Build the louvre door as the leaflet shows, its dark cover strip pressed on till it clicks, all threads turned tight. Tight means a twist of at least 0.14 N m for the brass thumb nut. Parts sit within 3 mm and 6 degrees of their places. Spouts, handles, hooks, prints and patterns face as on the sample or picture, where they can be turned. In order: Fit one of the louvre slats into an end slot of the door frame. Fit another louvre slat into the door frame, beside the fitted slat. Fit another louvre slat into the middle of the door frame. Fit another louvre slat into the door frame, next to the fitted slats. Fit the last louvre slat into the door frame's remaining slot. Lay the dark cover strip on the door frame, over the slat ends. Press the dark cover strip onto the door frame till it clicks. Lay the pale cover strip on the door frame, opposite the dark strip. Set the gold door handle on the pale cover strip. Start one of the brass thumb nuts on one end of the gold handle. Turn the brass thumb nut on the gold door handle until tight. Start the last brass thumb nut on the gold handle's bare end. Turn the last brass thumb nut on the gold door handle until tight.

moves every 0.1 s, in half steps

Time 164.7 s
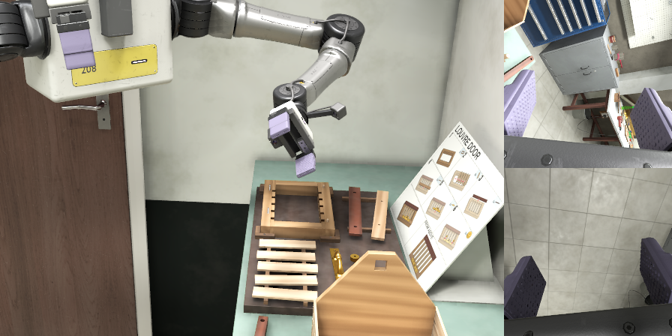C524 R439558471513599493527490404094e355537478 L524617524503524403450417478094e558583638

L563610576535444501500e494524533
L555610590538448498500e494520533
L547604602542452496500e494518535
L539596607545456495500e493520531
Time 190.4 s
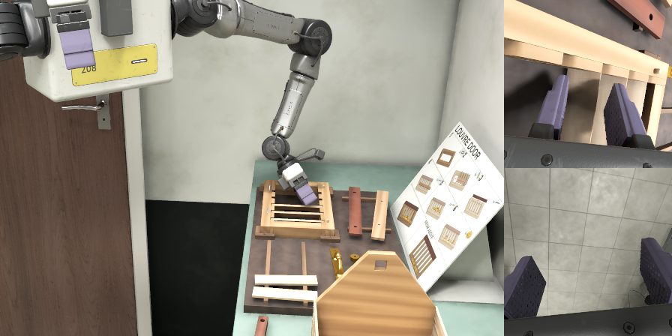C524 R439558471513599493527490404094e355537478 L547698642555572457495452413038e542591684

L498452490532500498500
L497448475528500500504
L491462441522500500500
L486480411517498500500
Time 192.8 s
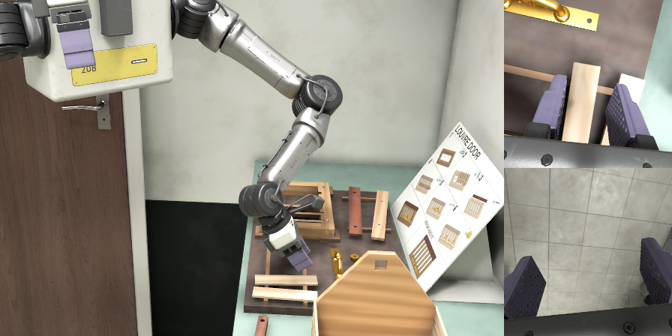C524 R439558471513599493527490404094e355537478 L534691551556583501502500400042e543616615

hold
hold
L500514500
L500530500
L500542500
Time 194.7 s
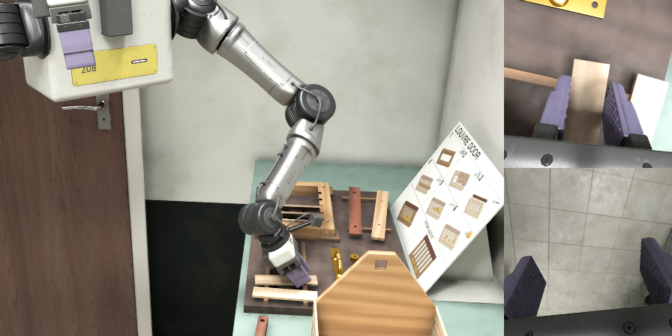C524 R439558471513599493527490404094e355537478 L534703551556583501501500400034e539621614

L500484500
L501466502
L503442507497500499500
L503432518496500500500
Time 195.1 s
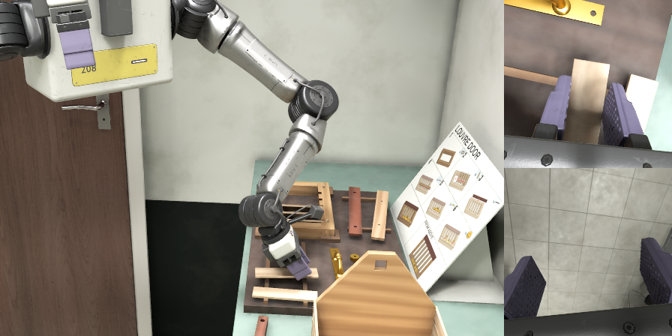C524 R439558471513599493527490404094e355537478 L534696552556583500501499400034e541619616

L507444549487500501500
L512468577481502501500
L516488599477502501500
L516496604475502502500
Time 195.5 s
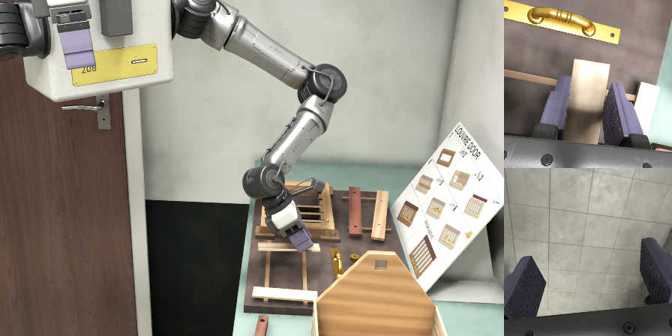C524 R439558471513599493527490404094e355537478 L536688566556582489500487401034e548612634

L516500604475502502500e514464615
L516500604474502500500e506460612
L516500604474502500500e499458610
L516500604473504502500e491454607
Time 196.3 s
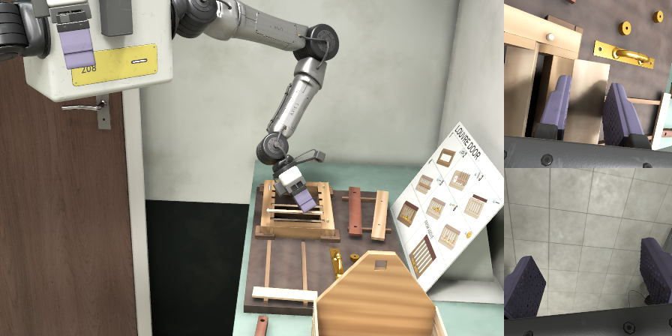C524 R439558471513599493527490404094e355537478 L542687610554572457497451413034e546593677

L516498604474502500500
L518498603475502502500
L516498599475502502500
L513500592475502502500
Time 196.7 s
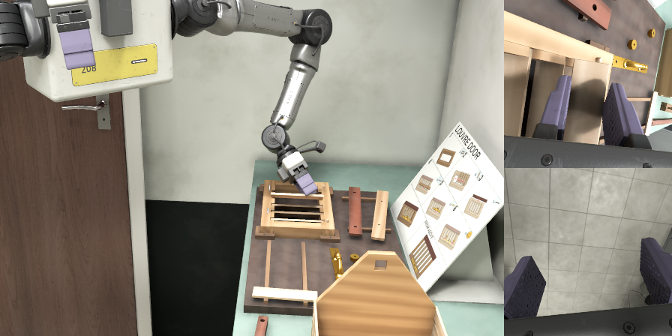C524 R439558471513599493527490404094e355537478 L545687632553564444496436424034e542584688

L509516565483502500500
L504532537
L502534521497500499500
L501524519
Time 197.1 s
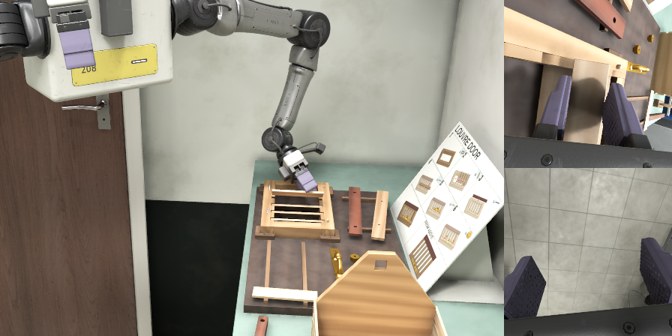C524 R439558470513599493527490404094e355537478 L546692642552559438495430429034e541587688

L502512514
L501504504
hold
L499500498
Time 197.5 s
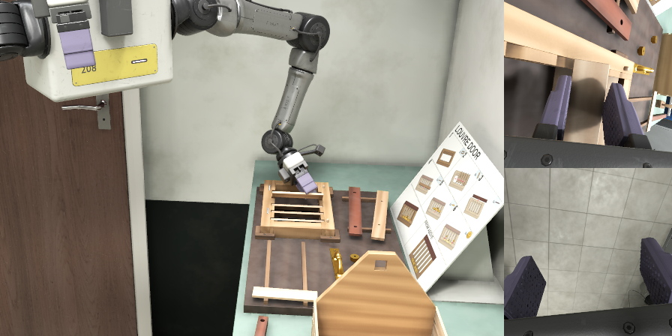C524 R439558471513599493527490404094e355537478 L547693644552559438495430429034e541588688

L498502501
L501508508
L502516514
L500520522
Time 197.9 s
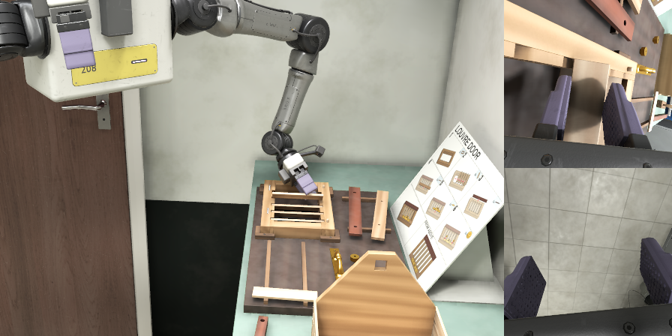C524 R439558471513599493527490404094e355537478 L547695645552559438495430429034e541589688

L501522523
L502524521
L500518517498500501510
L500510511499500503504
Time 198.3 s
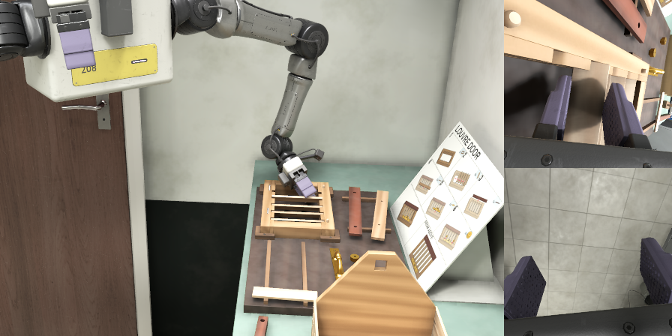C524 R439558471513599493527490404094e355537478 L547699650552558438495429430034e540593687

L500504504
hold
hold
hold
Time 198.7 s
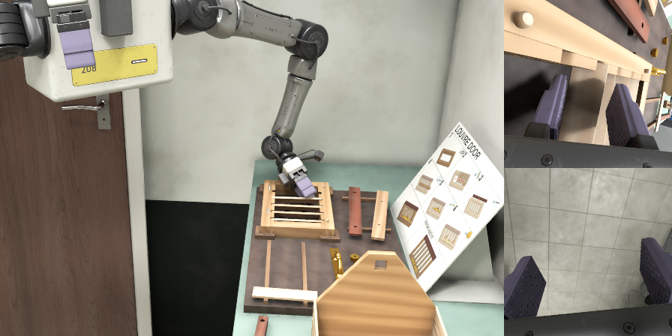C524 R439558471513599493527490404094e355537478 L547700650552559438496429430038e540593687

hold
hold
L501502502508500499500
L501502504516500498500
L501504508525500497500
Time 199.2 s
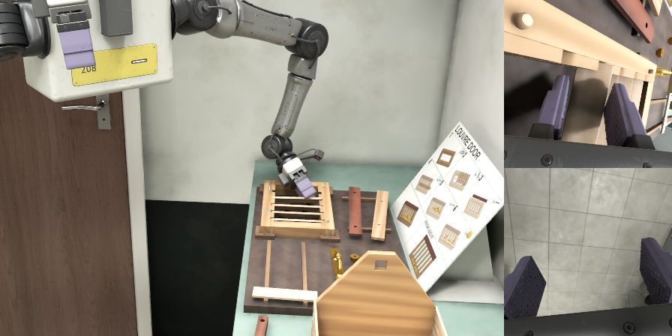C524 R439558471513599493527490404094e355537478 L547700651552562441495433426038e540592687

L502504510532500498500
L500492506534500499500
L501474504533500497500
L499458498530500499500
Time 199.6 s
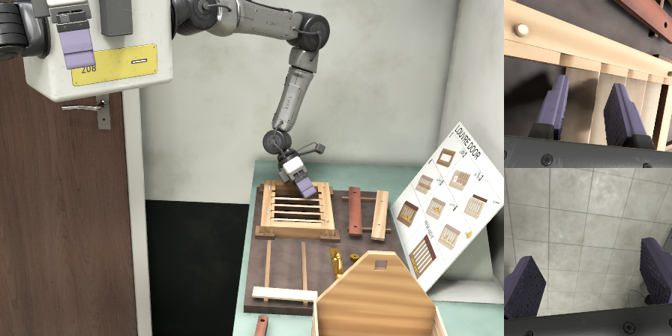C524 R439558471513599493527490404094e355537478 L547698652553573457494453412038e541586688

L497450486527500498500
L495458455521500498500
L491474424517500500504
L487486404513502501500
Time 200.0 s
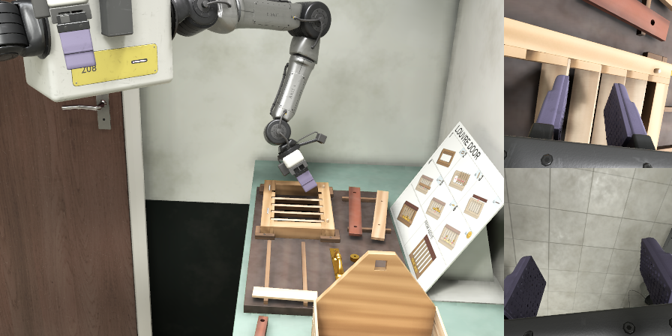C524 R439558471513599493527490404094e355537478 L546690644554579470494468406038e542581689

L485492398511502500500
L487496398509502501500e520540453
L486496396509502501500e520544447
L488494395509502501500e518546443
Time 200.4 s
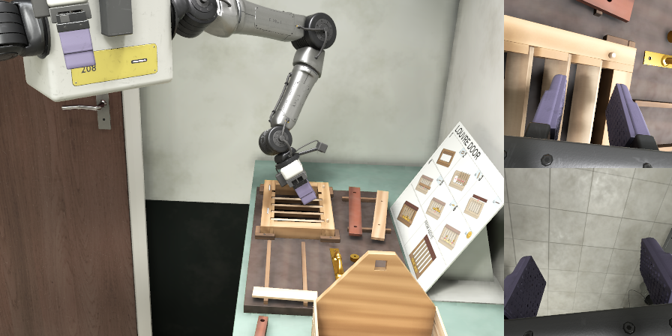C524 R439558471513599493527490404094e355537478 L543688622553581475493475404042e545589680

L485496398509500501500
L486494396509500501500
L485494394509502501500
L486494396509502501500
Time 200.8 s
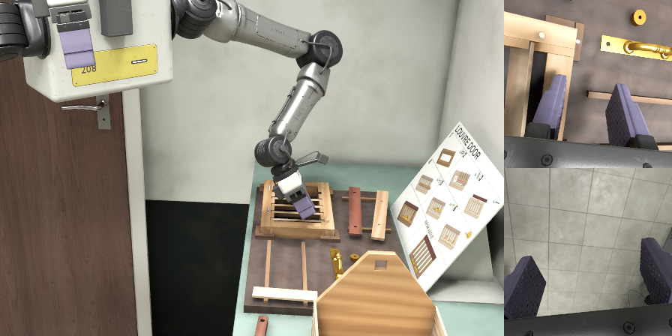C524 R439558471513599493527490404094e355537478 L540687600552583480493481402042e548600666

L487496398509502501500
L486494396509502501500
L486494396509502501500
L486494396509500501500e498526399
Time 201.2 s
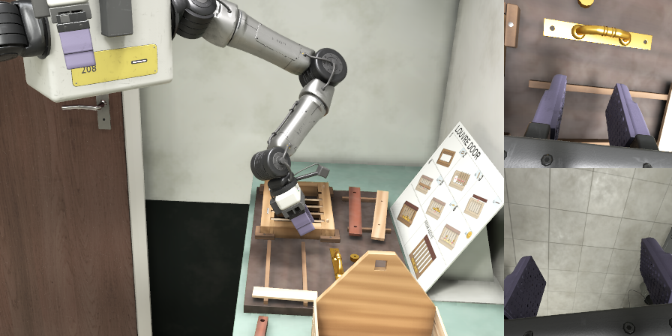C524 R439558471513599493527490404094e355537478 L538686578551585485491488401042e549608647

L486496396509500501500
L486494396509502501500
L484494396507502501500
L487494398509502501500
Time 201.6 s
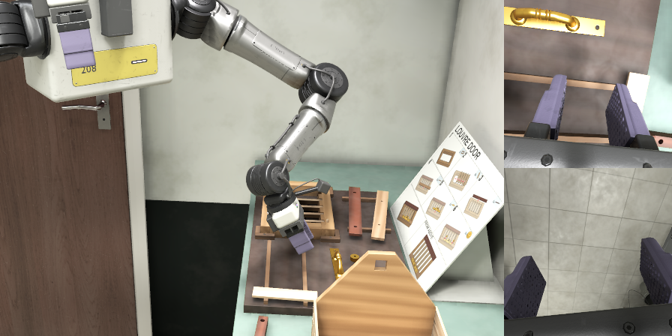C524 R439558471513599493527490404094e355537478 L535685556550586490491494401042e547612626

L488498399509502501500
L488510416507500501500
L491526441504500500500
L494534470
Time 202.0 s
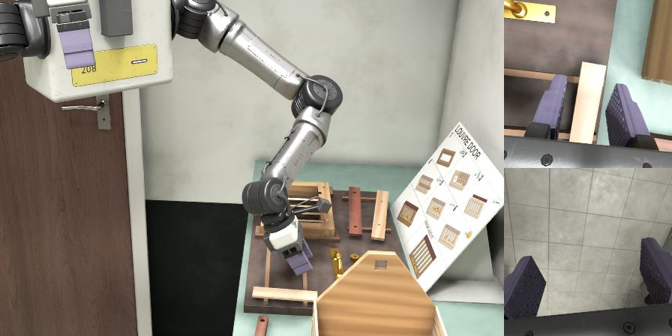C524 R439558471513599493527490404094e355537478 L533687538550587495490500400042e541616609

L498532490
L500520500
hold
hold
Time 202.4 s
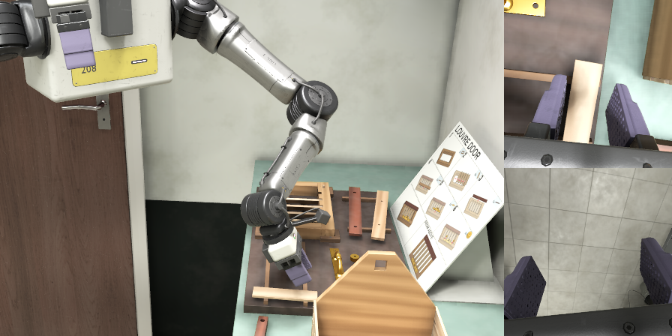C524 R439558471513599493527490404094e355537478 L532692537550587495490500400042e539618607

hold
L500514500
L500528500
L500540500
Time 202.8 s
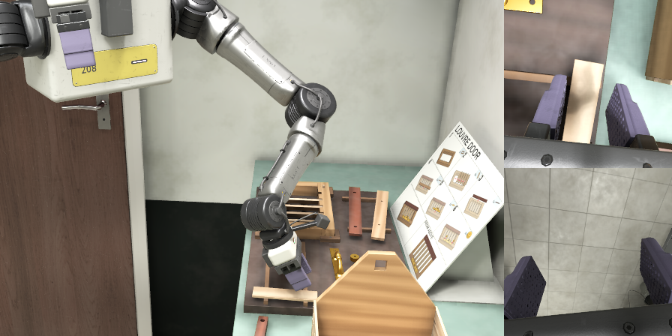C524 R439558471513599493527490404094e355537478 L532695536550587495490500400042e538619607

L500542500500502500500
L500536500
L499526498
L500516500
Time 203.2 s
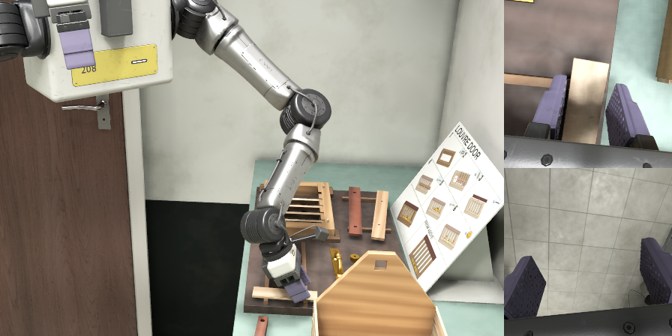C524 R439558471513599493527490404094e355537478 L532702536550586495489500401042e535622606

hold
hold
L500498500500500500460
hold
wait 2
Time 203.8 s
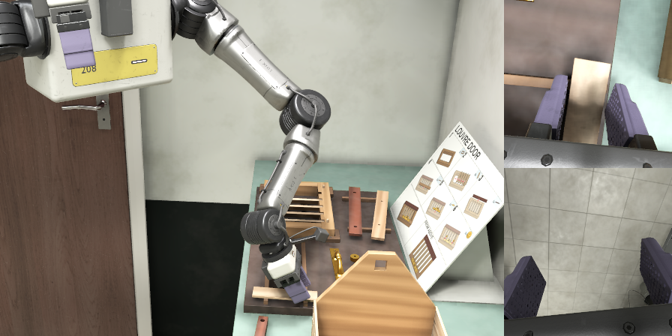C524 R439558471513599493527490404094e355537478 L532703537550586495489500401035e535623606

hold
hold
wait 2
L500484500
L500464500
